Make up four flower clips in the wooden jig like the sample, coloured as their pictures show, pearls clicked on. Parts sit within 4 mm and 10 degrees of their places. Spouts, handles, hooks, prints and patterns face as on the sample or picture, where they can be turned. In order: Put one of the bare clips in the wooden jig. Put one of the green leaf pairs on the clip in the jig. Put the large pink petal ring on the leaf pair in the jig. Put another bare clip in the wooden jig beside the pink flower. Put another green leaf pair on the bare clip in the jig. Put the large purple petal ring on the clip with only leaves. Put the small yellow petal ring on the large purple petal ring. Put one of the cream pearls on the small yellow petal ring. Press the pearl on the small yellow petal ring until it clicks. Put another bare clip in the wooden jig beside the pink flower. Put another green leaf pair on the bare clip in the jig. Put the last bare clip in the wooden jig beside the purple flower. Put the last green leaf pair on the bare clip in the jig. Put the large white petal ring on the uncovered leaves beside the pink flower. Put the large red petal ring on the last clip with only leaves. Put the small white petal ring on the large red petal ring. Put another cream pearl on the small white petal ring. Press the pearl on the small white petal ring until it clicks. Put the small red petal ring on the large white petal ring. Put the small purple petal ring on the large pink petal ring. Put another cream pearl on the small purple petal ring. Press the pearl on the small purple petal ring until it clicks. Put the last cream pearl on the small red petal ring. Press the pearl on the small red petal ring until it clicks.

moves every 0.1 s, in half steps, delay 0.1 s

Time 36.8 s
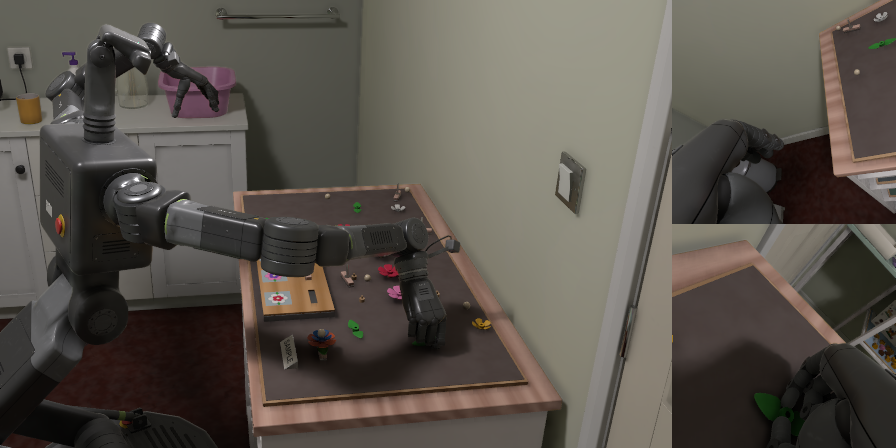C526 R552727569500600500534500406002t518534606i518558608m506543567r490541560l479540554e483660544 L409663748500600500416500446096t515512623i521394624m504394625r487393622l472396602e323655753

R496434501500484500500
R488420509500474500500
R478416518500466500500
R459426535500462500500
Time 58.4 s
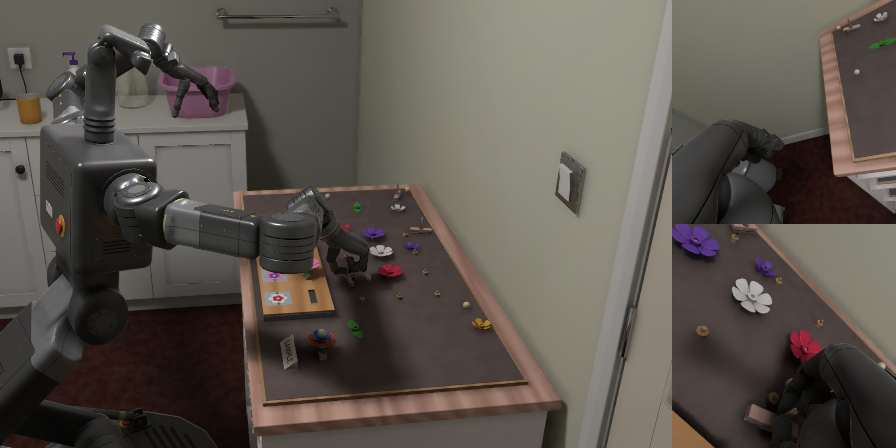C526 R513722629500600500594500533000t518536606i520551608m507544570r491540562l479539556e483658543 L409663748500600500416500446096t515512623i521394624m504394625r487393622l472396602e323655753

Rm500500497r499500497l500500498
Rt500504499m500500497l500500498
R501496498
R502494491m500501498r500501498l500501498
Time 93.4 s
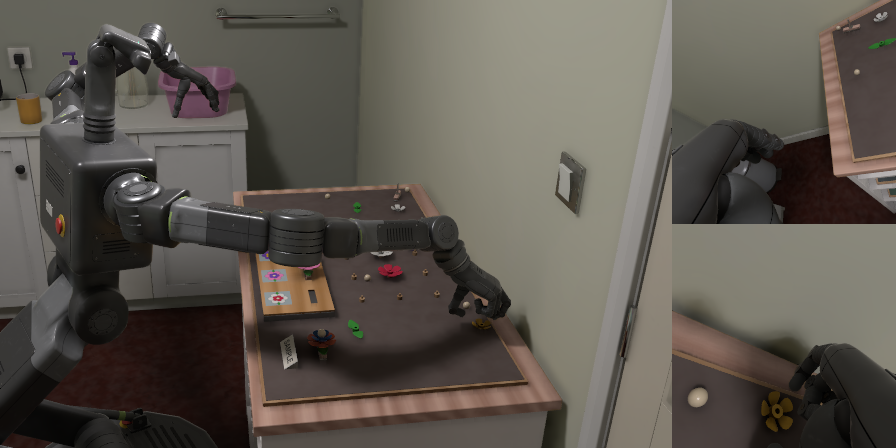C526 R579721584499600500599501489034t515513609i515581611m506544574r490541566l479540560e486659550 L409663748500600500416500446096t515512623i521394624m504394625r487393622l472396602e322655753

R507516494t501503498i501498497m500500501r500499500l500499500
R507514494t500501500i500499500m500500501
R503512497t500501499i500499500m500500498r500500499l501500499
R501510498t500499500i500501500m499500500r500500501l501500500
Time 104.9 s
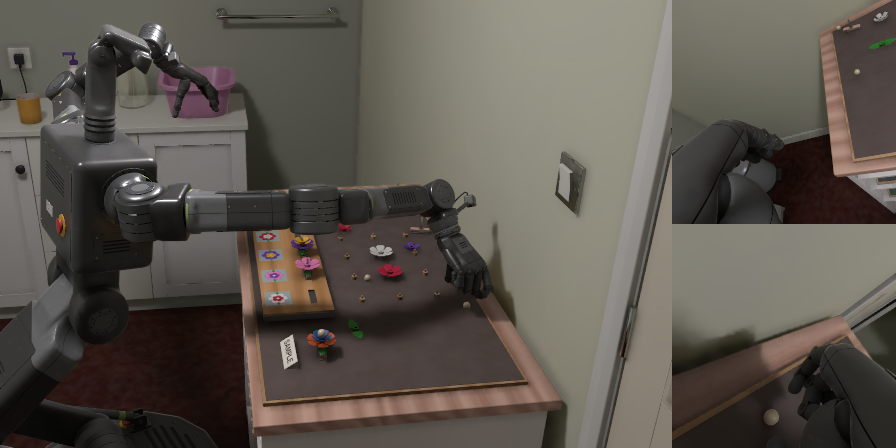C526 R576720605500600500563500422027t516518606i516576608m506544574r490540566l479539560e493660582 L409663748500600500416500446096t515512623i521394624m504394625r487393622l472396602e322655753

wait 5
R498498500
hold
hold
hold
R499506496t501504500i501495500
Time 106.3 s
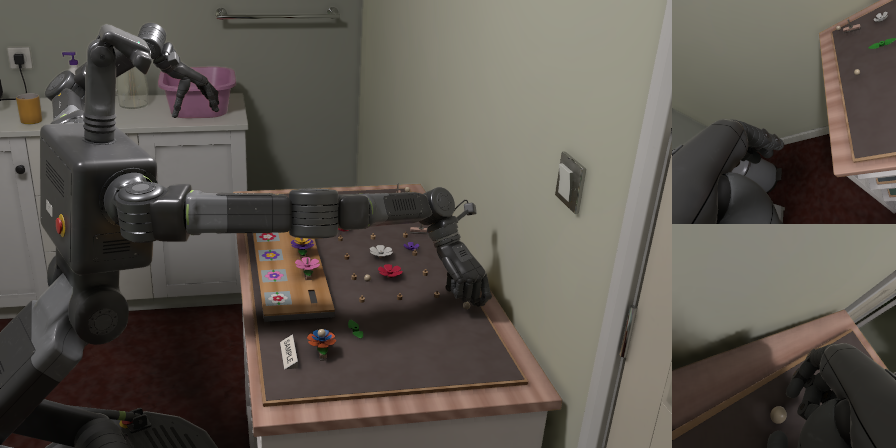C526 R576724603500600500563500422019t517523606i517569608m506544574r490540566l479539560e493662582 L409663748500600500416500446096t515512623i521394624m504394625r487393622l472396602e322655753

R499514494t500502500
R500510498t501503500i500499500
R500508498t501504500
Rt500501500i500498500m500500499l500500499
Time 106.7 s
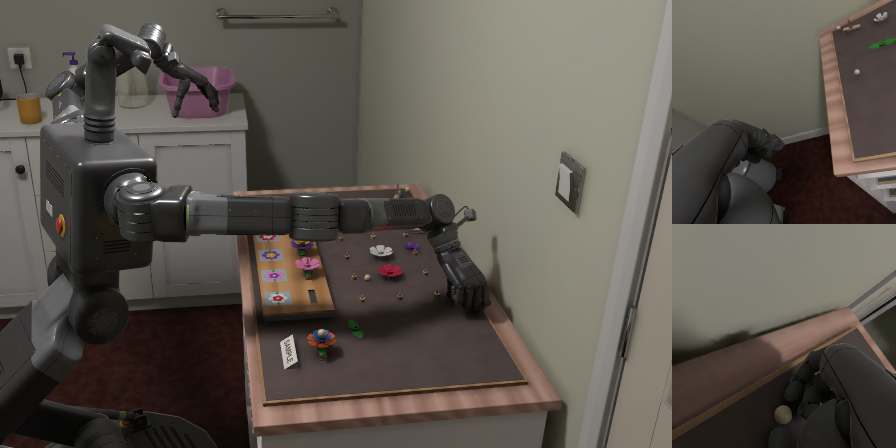C526 R576727603500600500563500422015t517526606i517567608m506544574r490540566l479539560e493664582 L409663748500600500416500446096t515512623i521394624m504394625r487393622l472396602e322655753

Ri501497499m500500497r500500498l500500498
Ri500499500m500500501r500500501l501500500
Rt500501500i500501500m500500501r500500501l501500501
R498498499
hold
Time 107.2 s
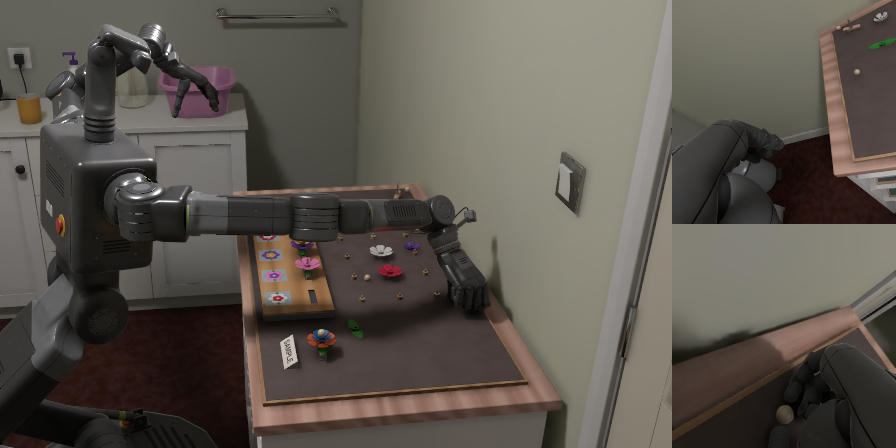C526 R576727603500600500563500422013t517527606i518566608m506544574r490540566l479539560e493664582 L409663748500600500416500446096t515512623i521394624m504394625r487393622l472396602e322655753

hold
Rt500505500i500495500
hold
Ri501495500
Ri501495500
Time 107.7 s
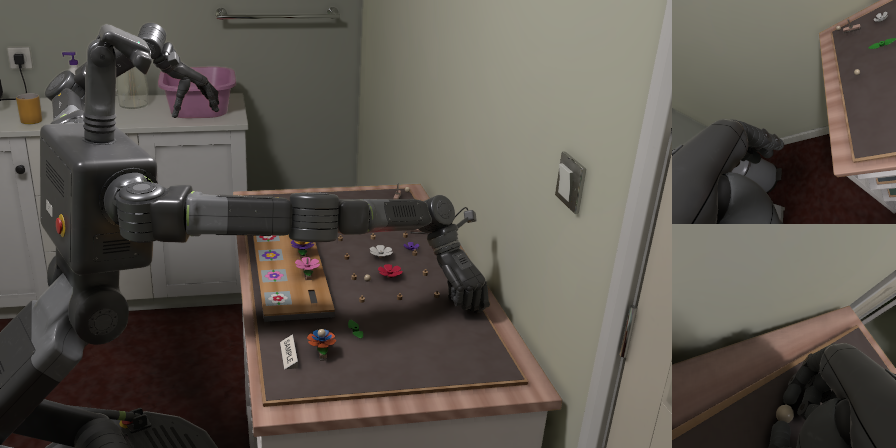C526 R576727603500600500563500422007t517531606i518562608m506544574r490540566l479539560e493664582 L409663748500600500416500446096t515512623i521394624m504394625r487393622l472396602e322655753

Rt501501500i501495500
Rt500502500i500495500
Rt501500499i500499499
Rt500502498i500498498m500500498r500500498l500500498
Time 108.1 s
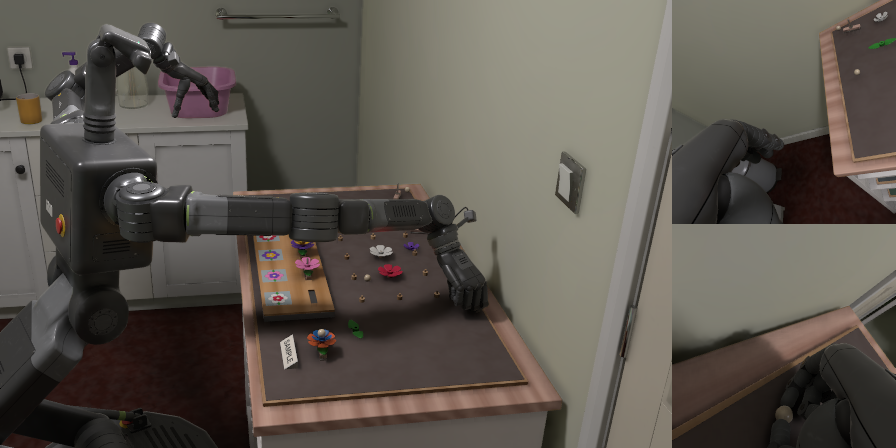C526 R576727603500600500563500422005t517532607i518558608m506544574r490540566l479539560e493664582 L409663748500600500416500446096t515512623i521394624m504394625r487393622l472396602e322655753

Rt501505497i501496497m500500497r500500497
Rm500500497r500500497l501500497
Rt500505498i501494497m500500497r500500497
Rt500505498i501493497m500500497r500500497l501501497
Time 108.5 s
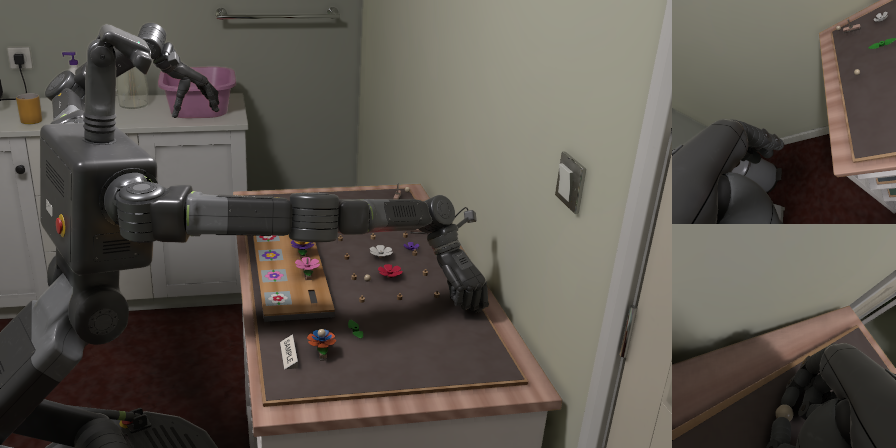C526 R576727603500600500563500422003t518533606i518559608m506544570r490540563l479539557e493664582 L409663748500600500416500446096t515512623i521394624m504394625r487393622l472396602e322655753

Rm500500497r500500497
Rm500500497r500500497l500500498
Rm500500497r500501497l500500498
R498496499
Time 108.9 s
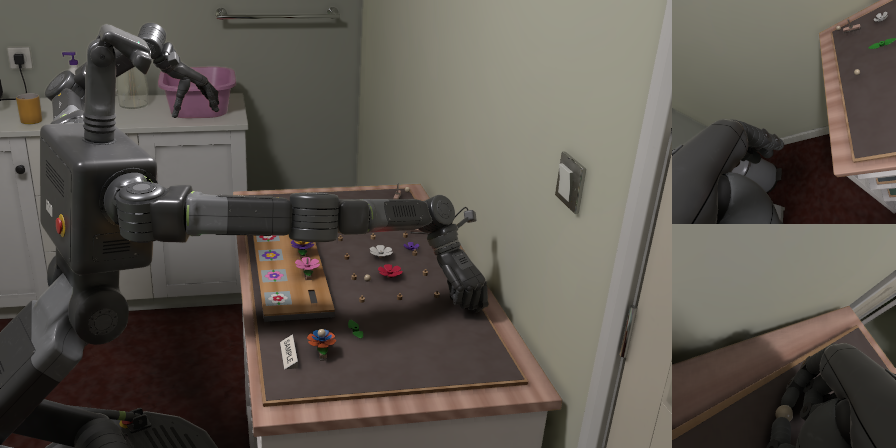C526 R576727603500600500563500422003t518533606i518559608m506544566r490540559l479540554e493664582 L409663748500600500416500446096t515512623i521394624m504394625r487393622l472396602e322655753

R498486499m500500497r500501498l500501498
R500470498500498500500
R500448500500492500500
R494430501500484500500m500501499r500501499l500501499
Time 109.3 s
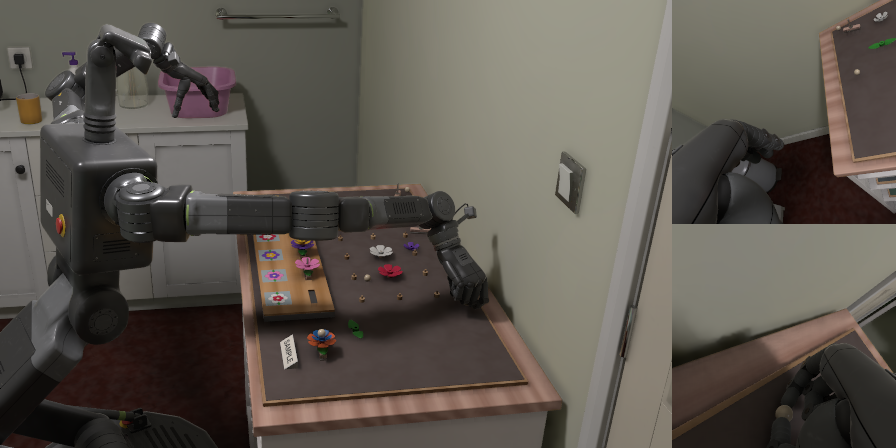C526 R576723603500600500564500423003t518533606i518559608m506544563r490541557l478541552e493661580 L409663748500600500416500446096t515512623i521394624m504394625r487393622l472396602e322655753

R480414509500474500500
R460410520500466500500
R434426535500462500500r499501499
R414450546500462500500
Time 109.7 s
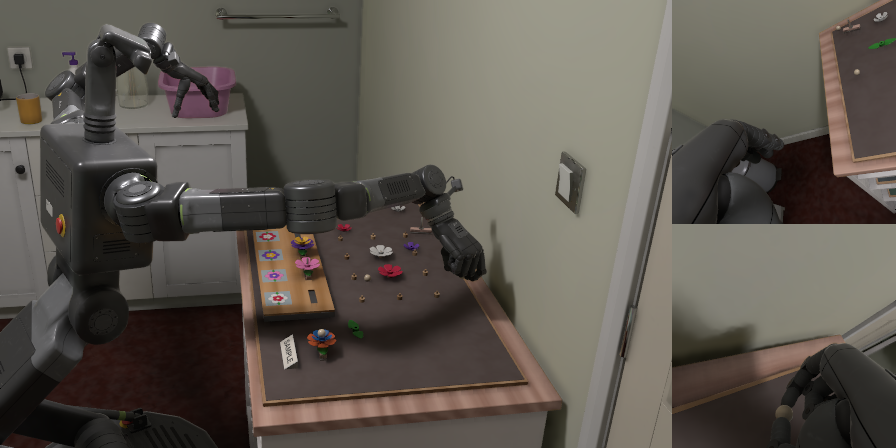C526 R569706607500600500579500439004t518533606i518559608m506545563r490542556l478541551e491651568 L409663748500600500416500446096t515512623i521394624m504394625r487393622l472396602e322655753

R402474553500462502500
R398488556500460502500e484484452
R396496556500460502500e487486464
R396498556500460502500
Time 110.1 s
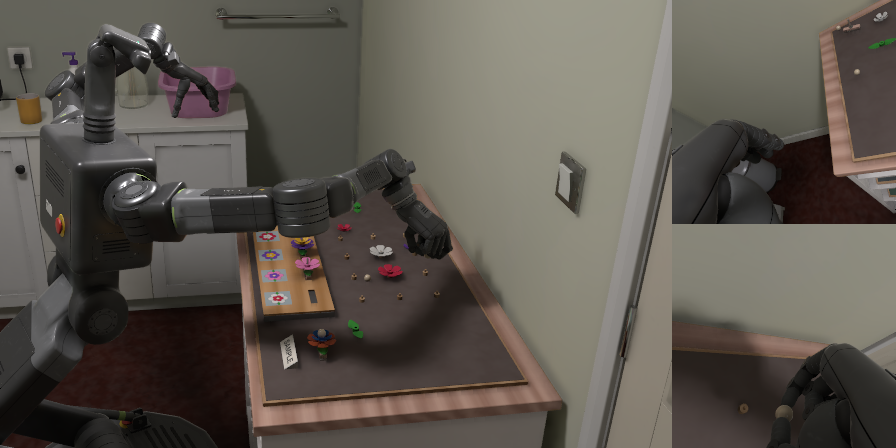C526 R550703617501600500592499462004t518533606i518559608m506545563r489543556l478541551e487647558 L409663748500600500416500446096t515512623i521394624m504394625r487393622l472396602e322654753

R396500556500462502500
R396500556500462502500
R396500556500460502500
R398500556500460502500
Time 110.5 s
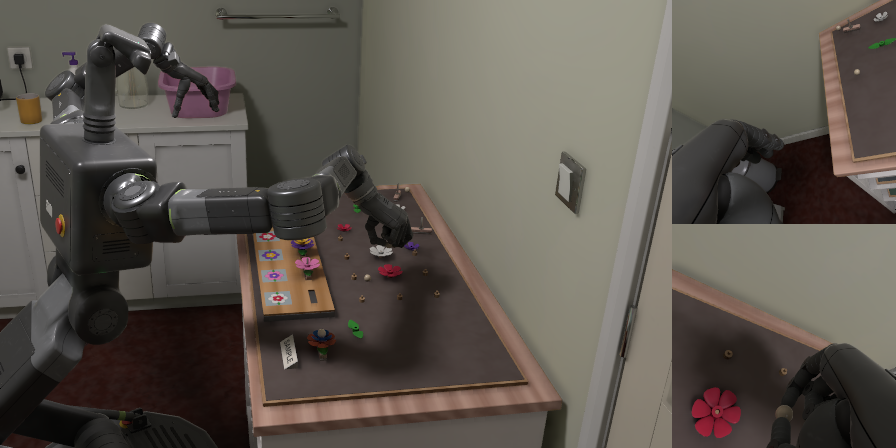C526 R529703629500600500599500488004t518533606i518559608m506545563r489543556l478541551e486647554 L409663748500600500416500446096t515512623i521394624m504394625r487393622l472396602e322655753

R398498554500460502500
R396498556500460502500e500484516
R396498556500460500500e506486523
R400500555500462500500e507488529
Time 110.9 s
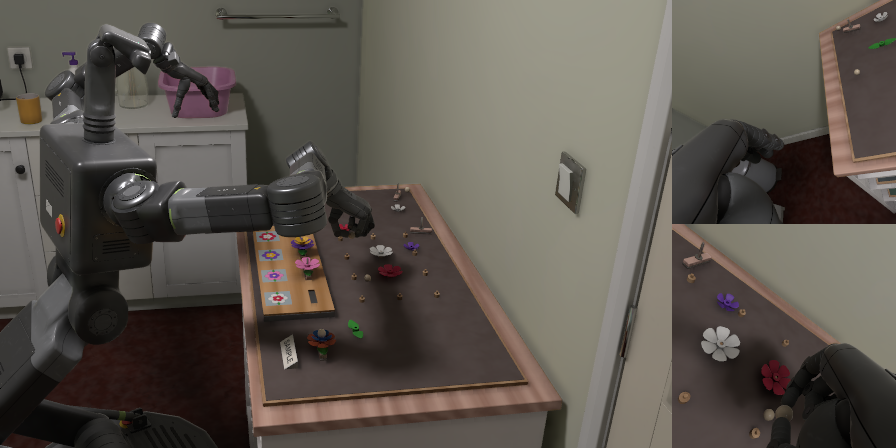C526 R509703640501600500599500515004t518533606i518559608m506545563r489543556l478541551e487645557 L409663748500600500416500446096t515512623i521394624m504394625r487393622l472396602e322654753

R404504552500464502500t499505497e509494535
R409508549500466502500e509492537
R423514539500470502500
R438520532500476502500
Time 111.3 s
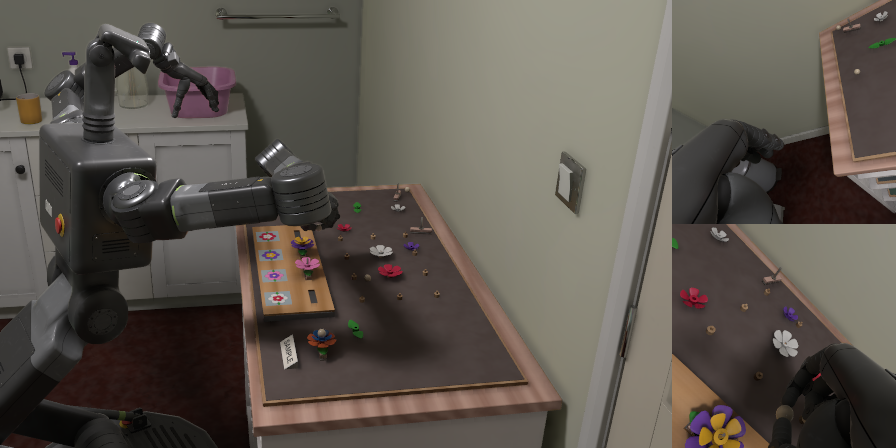C526 R491705650500600499593500538003t517533606i518559608m506545563r489543556l478541551e488644564 L408663748500600500416500446096t515512623i521394624m504394625r487393622l472396602e322655753

R460524520500484500500
R476524510500490500500
R490514502
hold
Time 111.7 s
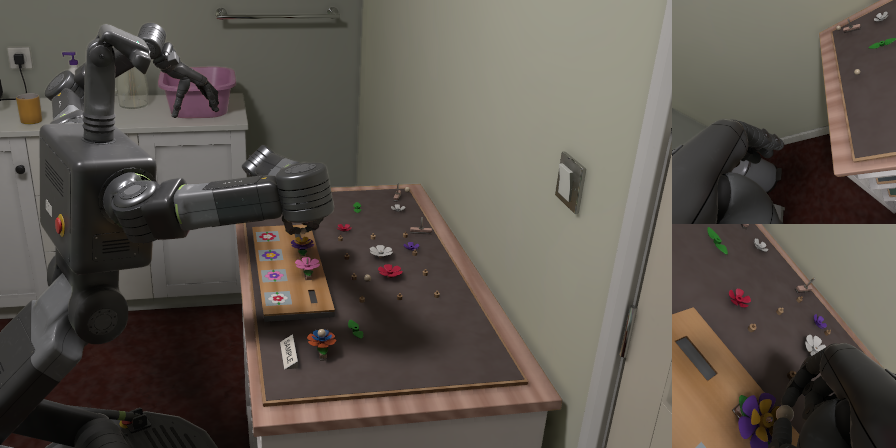C526 R485709653500600499589500545003t517533606i518559608m506545563r489543556l478541551e490645568 L408663748500600500416500446096t515512623i521394624m504394625r487393622l472396602e322654753

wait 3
R501500498
R503500497
hold
hold
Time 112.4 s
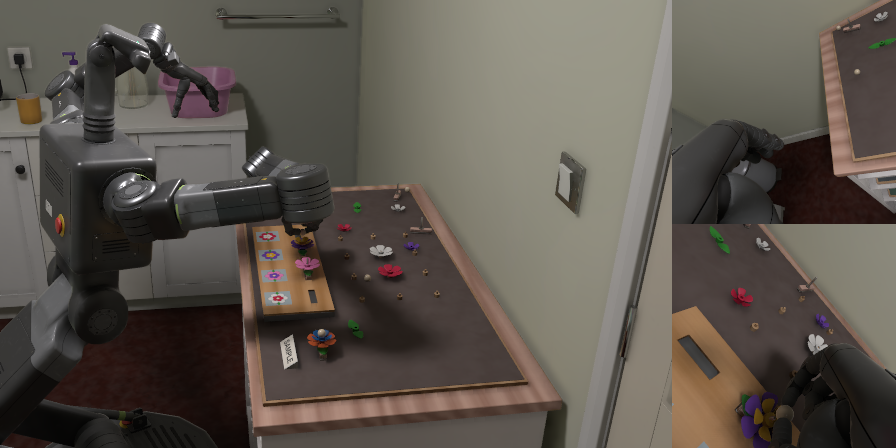C526 R486709653500600499589500545003t517533606i518559608m506545563r489543556l478541551e490645568 L408663748500600500416500446096t515512623i521394624m504394625r487393622l472396602e322654753

hold
R500500498
R498504499502500500500
R497508497
R499510496
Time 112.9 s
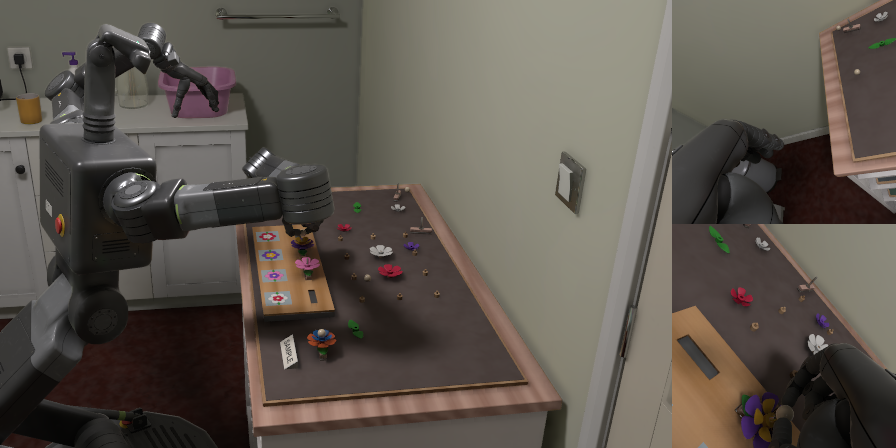C526 R486710653500600500589500545003t517533606i518559608m506545563r489543556l478541551e490646568 L408663748500600500416500446096t515512623i521394624m504394625r487393622l472396602e322654753

R500508498
R500508498
R500508498
R500508498
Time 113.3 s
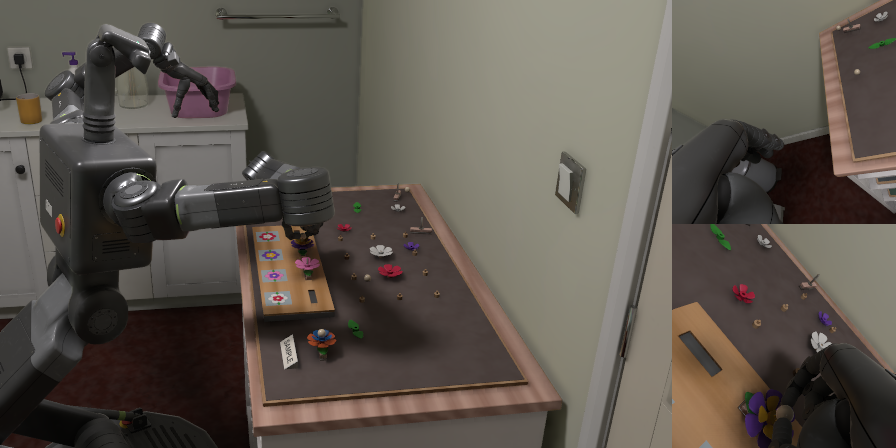C526 R486713653500600500589500545003t517533606i518559608m506545563r489543556l478541551e490647568 L408663748500600500416500446096t515512623i521394624m504394625r487393622l472396602e322654753

R500506498t500504498i502492495
hold
hold
Rt500503499i501494497
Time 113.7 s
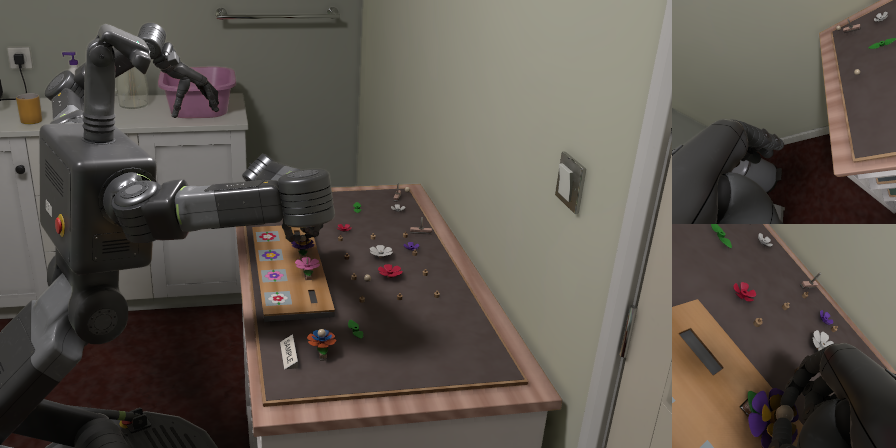C526 R486713653500600500589500545003t517533606i519559608m506545563r489543556l478541551e490648568 L408663748500600500416500446096t515512623i521394624m504394625r487393622l472396602e322654753

R500498498t500501499i500498499
R500496498t500499500i500501500
Rt500498500
R500492498t500498500i500502500
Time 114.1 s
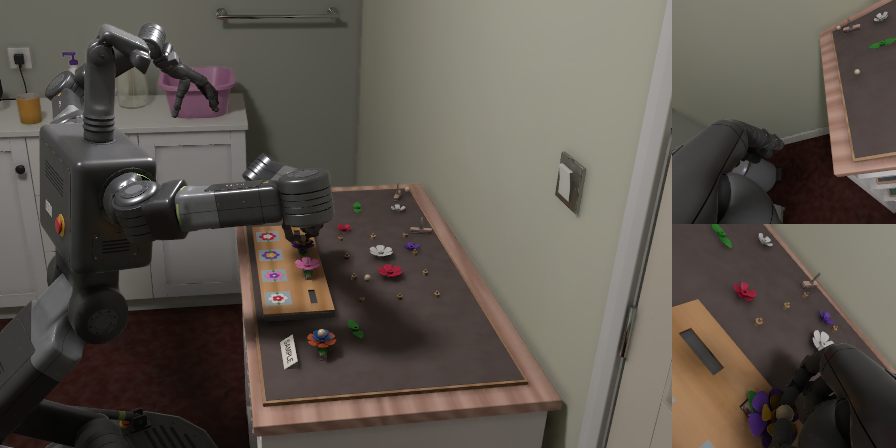C526 R486713653500600500589500545005t517532606i519560608m506545563r489543556l478541551e490648568 L408663748500600500416500446096t515512623i521394624m504394625r487393622l472396602e322655753

R500490498t500497500i499502500
R500486498i499503500
R500486498t500499500i499503500m500499504r500500503l500499503
Rt501500500m500498507r500499504
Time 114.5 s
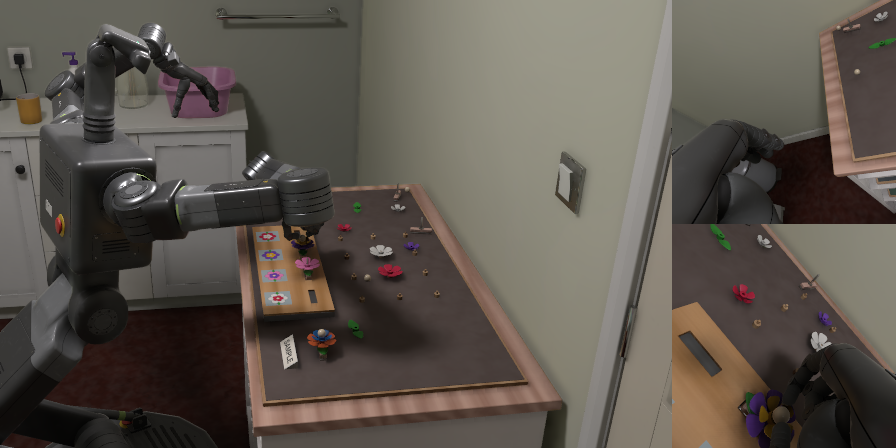C526 R486711653500600500589500545009t516529606i518563608m506544564r490542557l478541552e490647568 L408663748500600500416500446096t515512623i521394624m504394625r487393622l472396602e322654753

Rm500498507r500498507l501498506
Rm500500506
Rm500501504r500500503l500500503
Rm500501503r500500502l500500502
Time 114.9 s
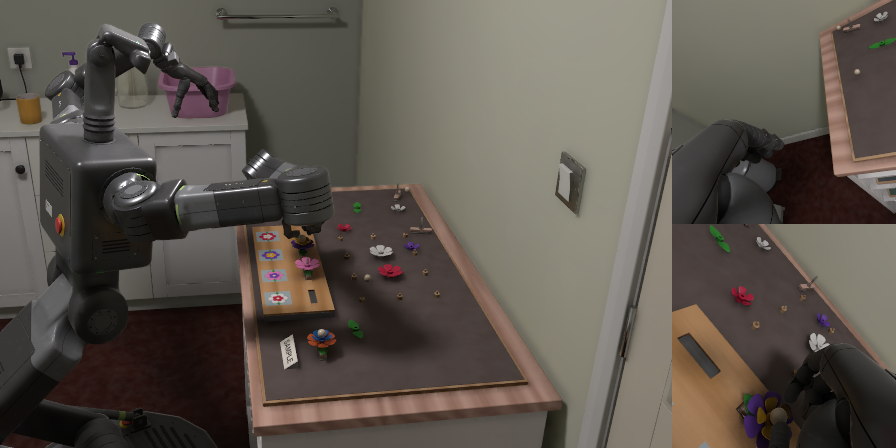C526 R486711653500600500589500545009t517530606i518564608m506543572r490541563l478539557e490647568 L408663748500600500416500446096t515512623i521394624m504394625r487393622l472396602e322654753

R500496498t500505500i500495500r500500503l501500502
R500492498
R500490498i501495500m500500501
Rt500502500i501494500
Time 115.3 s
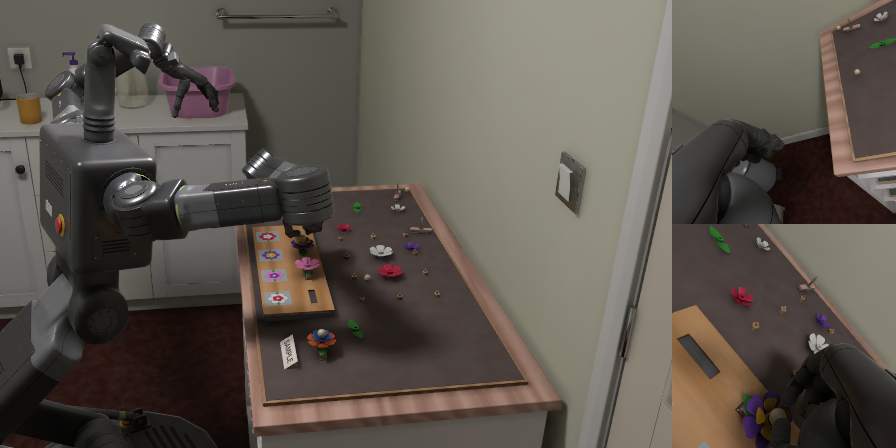C526 R486710653500600500589500545003t517534606i518560608m506543574r490541566l479539559e490646568 L408663748500600500416500446096t515512623i521394624m504394625r487393622l472396602e322654753

hold
Rt500502500i500494499
R500500498t500502500i500495499
R499502496t500503500
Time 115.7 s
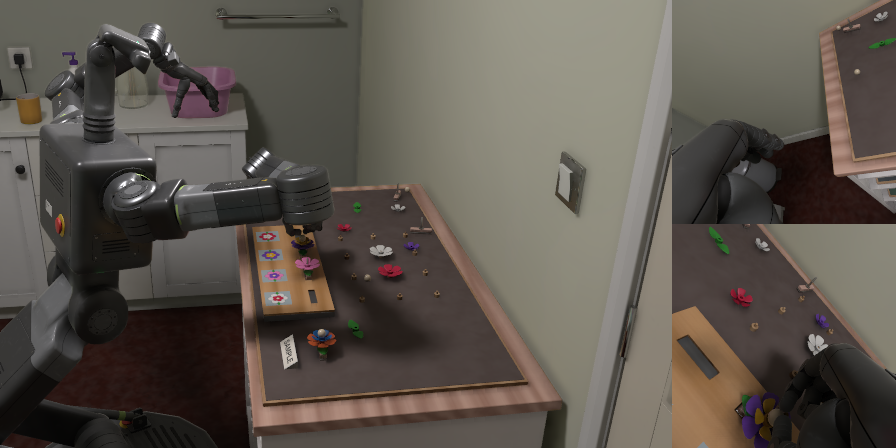C526 R486710653500600500589500545000t517536606i519553608m506543574r490541566l479539559e490646568 L408663748500600500416500446096t515512623i521394624m504394625r487393622l472396602e322654753

R499506496t500503500i500498500
R500512498t500504500
R500516498t500504500
R500524498t500504500
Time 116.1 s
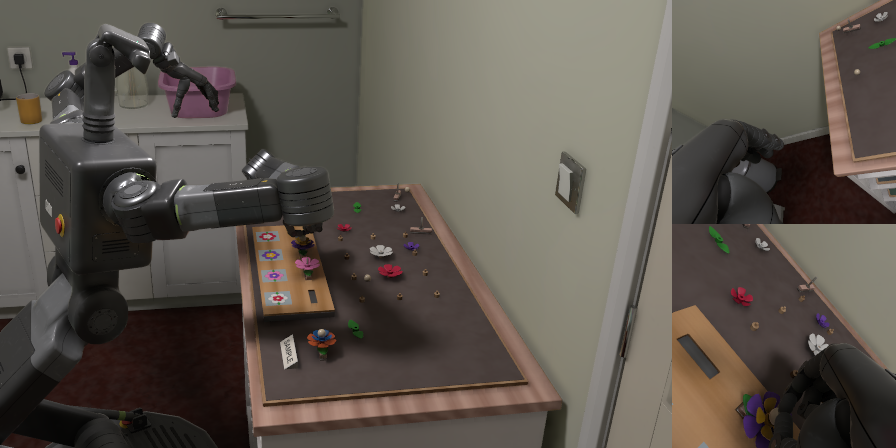C526 R486711653501600501589499545000t517539606i519551607m506543574r490541566l479539559e490647568 L408663748500600500416500446096t515512623i521394624m504394625r487393622l472396602e322654753

R499530496t501504500
R499534496499500502500
R501536496t501503501
R501538496t501502501
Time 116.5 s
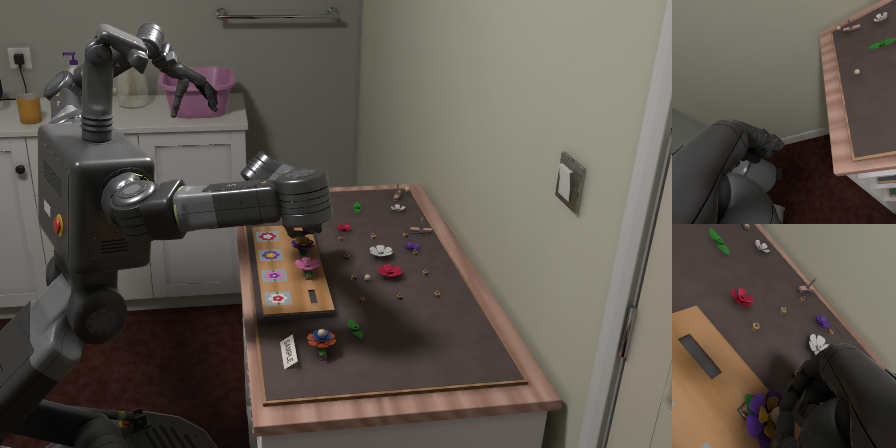C526 R485711653502600502589498545000t516540605i519552606m506543574r490541566l479539559e490648568 L408663748500600500416500446096t515512623i521394624m504394625r487393622l472396602e322654753

R501540496t501498501i500501501
Rt503510495i502491495m500500498r500500498l500500499
R501530496t504522487i504481488m500500497r500500497l500500497
R499518496t506529480i506475482m500500497e501498504
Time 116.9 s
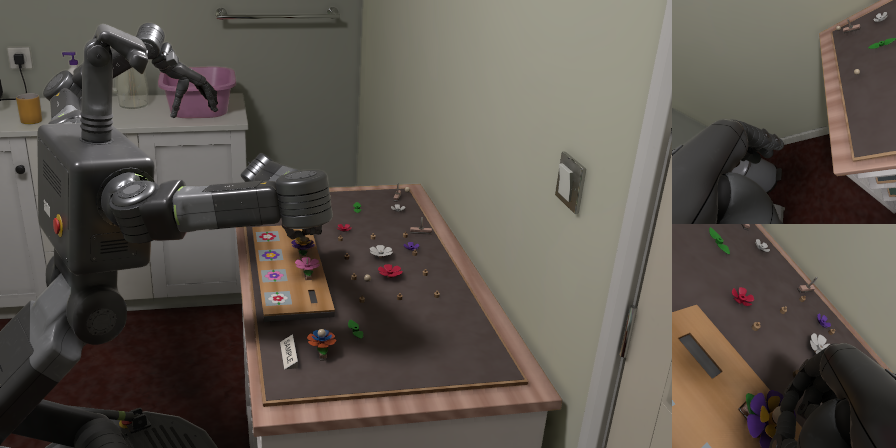C526 R486712653501600502589498545000t517540601i520551603m507544573r490541564l479539558e490648568 L408663748500600500416500446096t515512623i521394624m504394625r487393622l472396602e322655753

R499506496t506528481m500500497r500500497l501501497
R499498496i506476481m500500497r500500497
R499496496t506527478i506475479m500500497l501501498
Rt507528476i507473477m500500497r500500497l500500498
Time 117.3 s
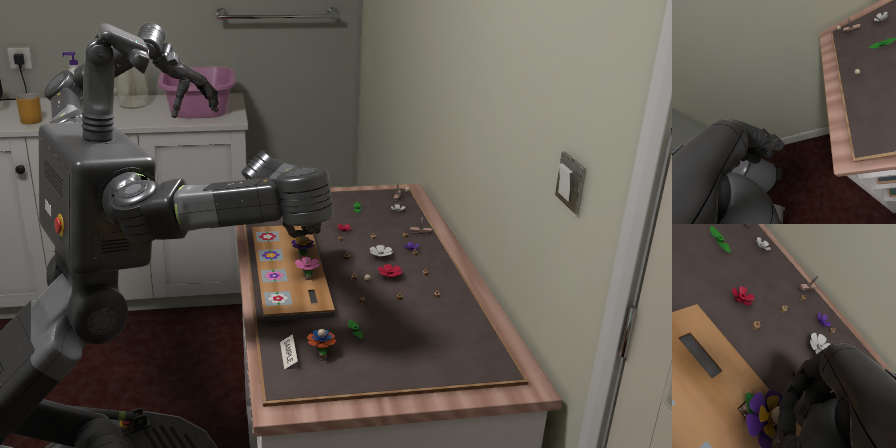C526 R485711653500600501589500545000t516543604i519552606m507544569r490541561l479540555e490647568 L408663748500600500416500446096t515512623i521394624m504394625r487393622l472396602e322654753

Rt507528475i507473475m500500497l500500498
Ri507472475m500500497r500501497l500500498
Ri507471474m500500497l500501498
Rt507528474m500500497r500501498
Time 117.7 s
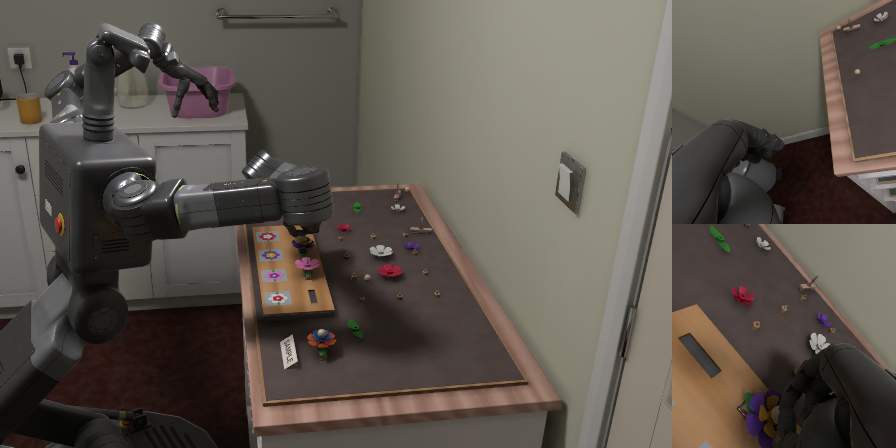C526 R485711653500600500589500545000t516544605i519553607m507544565r490541558l478541552e490646568 L408663748500600500416500446096t515512623i521394624m504394625r487393622l472396602e322654753

Rm500501498r500501498l500501499 Li499500500m500507500r500502500
Ri508471473l500501499 Li497500500m500533494r500520501l501508504
Rt508527473r500501499 Li495500500m501555473r501551487l503537506
R501502498 Lm502549457r502561457l507561486
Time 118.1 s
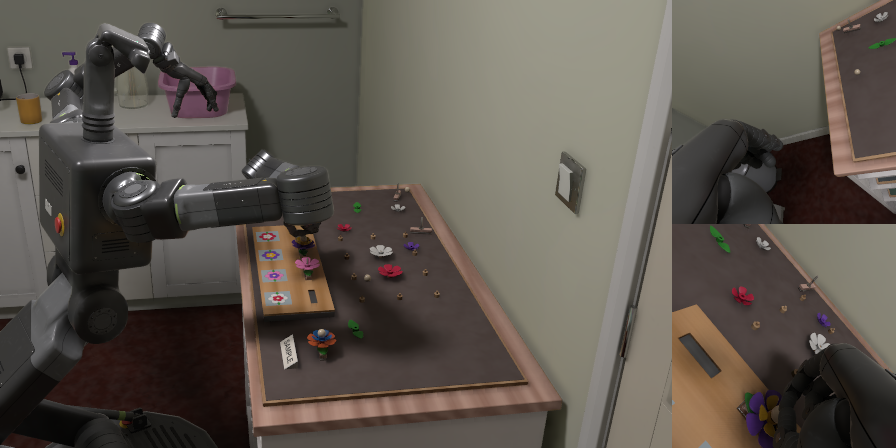C526 R485711653500600500589500545000t516544605i519553607m507545563r490542556l478542551e490646568 L408663748500600500416500446084t515512623i518395624m505431616r488420621l473411608e322654753

Li497500500m501525462r502539448l506551460
Lm501507480r502513465l504524457
Ri508472473 Lm501502493r501501489l500504474
Rt507526473 Lm500501495r500500498l500499489
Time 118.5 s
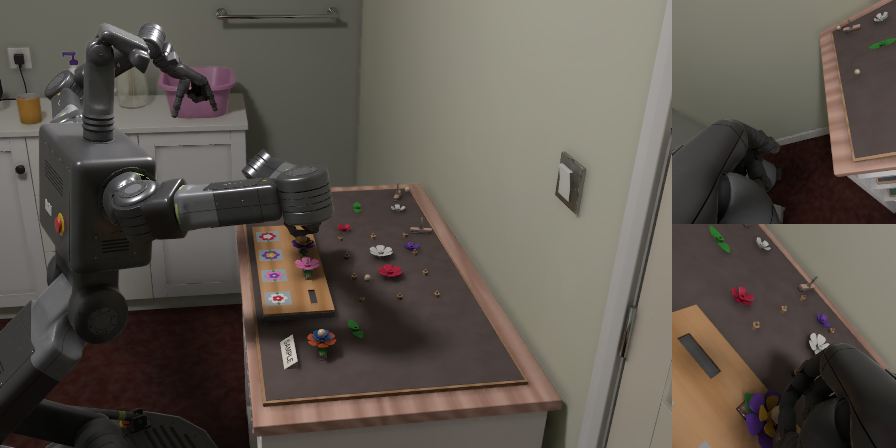C526 R486711653500600500589500545000t516544605i519553607m507545563r490543556l478542551e490646568 L408663748500600500416500446072t515512623i515395624m506456578r490460570l479462564e322654753

R499500496t507525473i508473473 Lm500500496r500499496
R501490494t505517482i506481483m500500502r500499502l500499501
R504478485t502499496i501500496m500499507r500498506l501498505 Lr500500498
R510468467t501482500i499516501m500499509l501497506 Lr500500499
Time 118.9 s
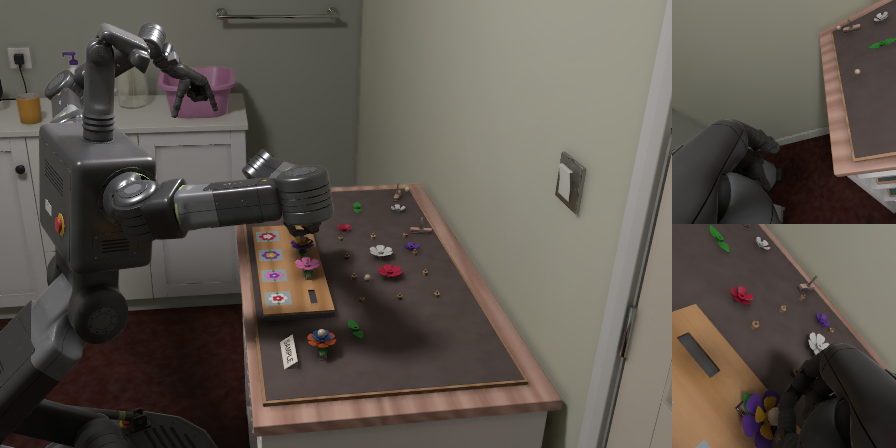C526 R486709652500600500589500545000t516542604i519552605m507544566r490541558l478541553e489646566 L408663748500600500416500446072t515512623i515395624m506456574r490460567l479461560e322654753

R515466445500498500500t500481502i498518503m500500505l501498506
R522472421500496500500m499500505r500500502
R529478407500494500500t500495501i499504501r500500502
R529468407r500500502l500500502
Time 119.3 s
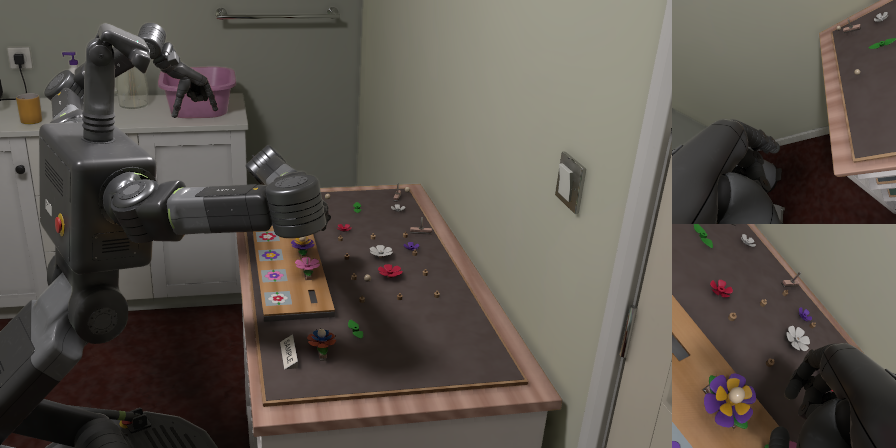C526 R490704638500600500588500547017t517524606i518569608m506543574r490541563l479539558e484647548 L408663748500600500416500446072t515512623i515395624m506456574r490460566l479461560e322654753

R525450416500496500500t500501500i500499499r500500502l500500501
R521426427500494500500t500501500r500500502
R519414436500494500500t500501500i500499500
R518408440500494500500t500501500i500499500
